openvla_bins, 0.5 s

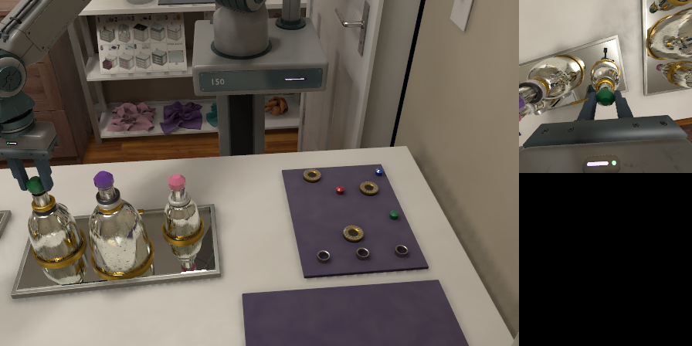R -407 18 899, 0 77 63, -100 -3 3, 32. Base. Camera 769, 0 -77 -63

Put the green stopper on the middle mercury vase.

128 130 130 128 128 128 110 128 128 128
